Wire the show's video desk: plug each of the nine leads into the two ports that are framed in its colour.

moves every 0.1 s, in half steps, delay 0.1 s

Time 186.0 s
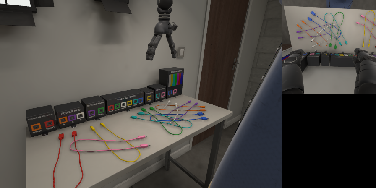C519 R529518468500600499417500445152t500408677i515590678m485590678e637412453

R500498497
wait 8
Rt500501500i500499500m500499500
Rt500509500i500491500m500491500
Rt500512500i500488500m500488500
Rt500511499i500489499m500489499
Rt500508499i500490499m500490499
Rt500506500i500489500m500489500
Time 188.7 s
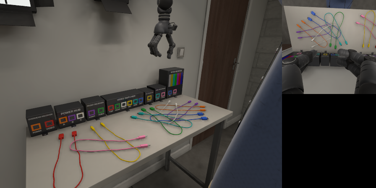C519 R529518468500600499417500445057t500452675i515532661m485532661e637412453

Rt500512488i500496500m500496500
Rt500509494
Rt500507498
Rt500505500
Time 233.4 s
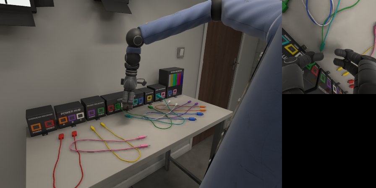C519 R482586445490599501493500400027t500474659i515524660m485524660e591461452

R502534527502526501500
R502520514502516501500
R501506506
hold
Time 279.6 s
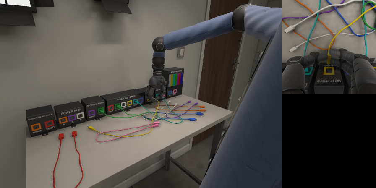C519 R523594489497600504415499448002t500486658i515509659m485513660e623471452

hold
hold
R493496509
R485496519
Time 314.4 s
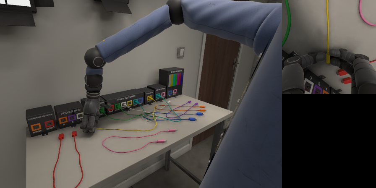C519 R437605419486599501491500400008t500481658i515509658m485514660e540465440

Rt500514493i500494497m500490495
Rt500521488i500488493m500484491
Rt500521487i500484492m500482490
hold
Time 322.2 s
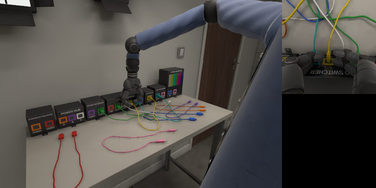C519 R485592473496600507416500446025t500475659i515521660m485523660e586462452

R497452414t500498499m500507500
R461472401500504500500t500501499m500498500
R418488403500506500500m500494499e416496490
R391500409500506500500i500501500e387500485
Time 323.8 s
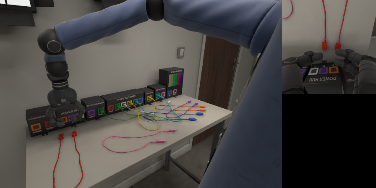C519 R413589404497599510409501459031t500472659i515526660m485526660e515462424

R470530477500502503500
R487514490
R498504493
hold
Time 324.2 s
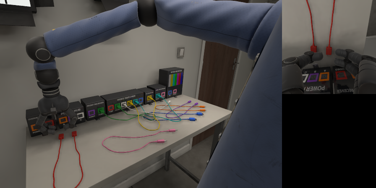C519 R407595400496599510408500460031t500472659i515526660m485526660e507468420

hold
hold
hold
R500498500e495500496
hold
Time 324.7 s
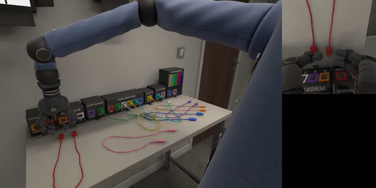C519 R407595400496599510408500460031t500472659i515526660m485526660e508468420

R501498498
hold
hold
hold
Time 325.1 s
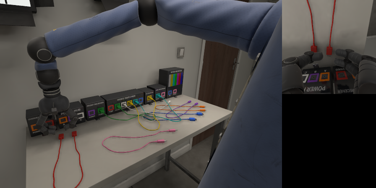C519 R407595401496599510408500460031t500472659i515526660m485526660e508468420

R501518493
R500536490
R500542490
R498532496500498500500t500504500i500497500m500497500
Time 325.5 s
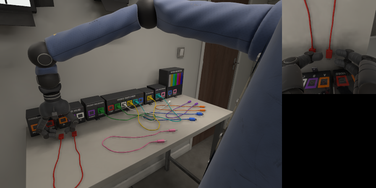C519 R407600400496599510408500460031t500472659i515526660m485526660e507470420

R498518496500494500500t500503499i500497499m500497499
R497506495500490500500t500502500i500497500m500497500
R492504494500490500500t500503499i500497499m500497499
R491504495500490500500t500509496i500493497m500493497
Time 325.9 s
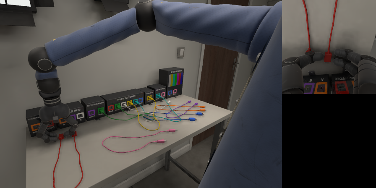C519 R407603399496599509410500456026t500474658i515523660m485523660e506473420

R491506495502490501500t500513493i500490495m500489495e494502495
R494506495500490503500t500498502i500502501m500502501e495500496
R495502493499490502500t500494504
R495502493500490500500t500493504m500505503
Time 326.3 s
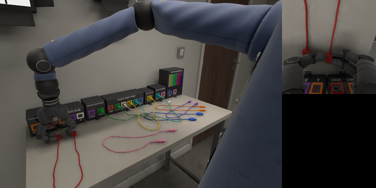C519 R405604398495599510414500449017t500479657i515518658m485519658e504472419

R494502495500492500500
R494504495500494500500t500499500i500502501m500501500
R498506496
Rt500501500i500502502
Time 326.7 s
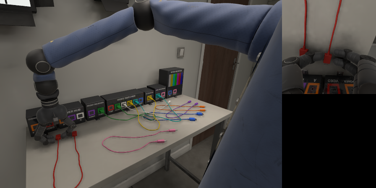C519 R404605398495599509417500445025t500475658i515521658m485523660e503472418

R500504497t500501501i500503503
Rt500505500i500497502m500495500
hold
Rt500504500i500497502m500495500
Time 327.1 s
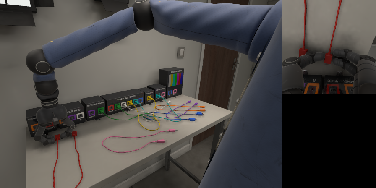C519 R404605398495599509417500445019t500478658i515519658m485521660e503473418

Rt500503501i500497502m500495500
Rt500498501i500497502m500501500
Ri500497501
Rt500499500i500501501m500499499
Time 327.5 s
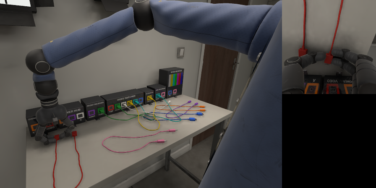C519 R404605397495599509417500445015t500479658i515515659m485519661e503473418

Rt500505498i500498500m500494498
Rt500511495i500494498m500489496
Rt500514493i500491496m500487494
hold
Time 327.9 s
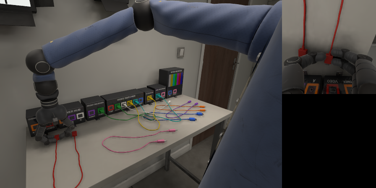C519 R404605397495599509417500445012t500481658i515514658m485517660e503473418

Rt500513493
Ri500491497m500487494
Rt500513493
hold
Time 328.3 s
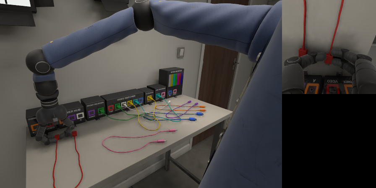C519 R404605398495599509417500445012t500481658i515514658m485517660e503473418

R501496498
R501484498
R501468498
R501452498t500513493
R500448497t500510495i500494497m500490496
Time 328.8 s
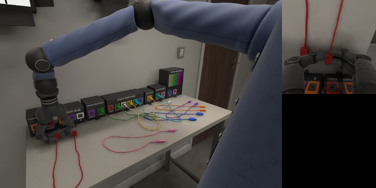C519 R404602398495599509417500445012t500481658i515513659m485517660e504471418

R500454497
R500470497
hold
hold
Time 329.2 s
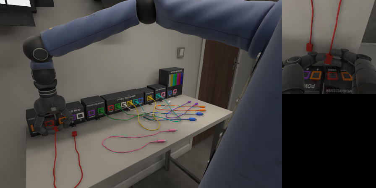C519 R404594398494599509417500445012t500481658i515513659m485517660e506466418

R500498497
hold
hold
R492486497498490499500e496490492
R483478499496482499500
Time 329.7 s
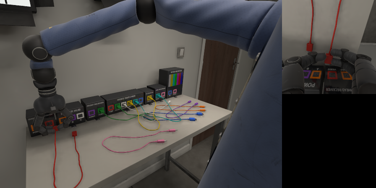C519 R404593398495599509417500445012t500481658i515513659m485517660e506466418

R470488509496478499500
R466508521496480499500
R470518522
R482518516500496500500
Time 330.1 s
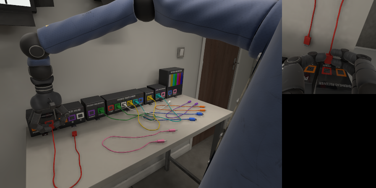C519 R398592400494600505425499433012t500481658i515513659m485517660e503465415

R492510507
hold
hold
hold
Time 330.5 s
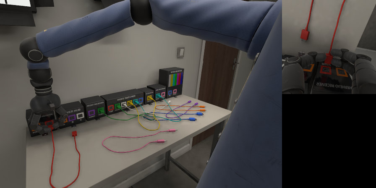C519 R396595402495600505427499432012t500481658i515513659m485517660e502467414

hold
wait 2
R495498506
R490496513
R488498516500502500500
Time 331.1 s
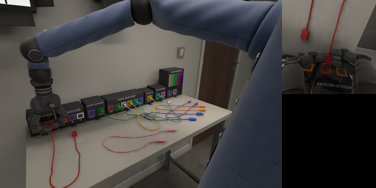C519 R396595403494600505427499432012t500481658i515513659m485517660e502468414

R488498516
R490500513
R491500511
R495500506
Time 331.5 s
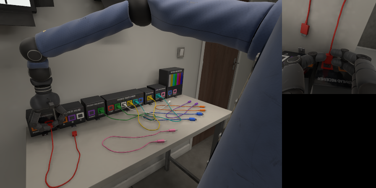C519 R393595407495600505426499433012t500481658i515513659m485517660e500469413

R496498505t500511494m500489495
R496498505t500513494i500492497m500488495
Rt500514493i500491496m500487494
Rt500515492m500486493
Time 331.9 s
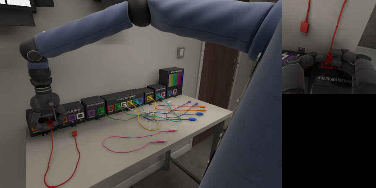C519 R392595407495600505426499433012t500481658i515513659m485517660e500469413

Ri500490495
Rt500517490i500488494m500483492
R495498506t500523485i500483490m500479488
R493496509t500524484m500478488
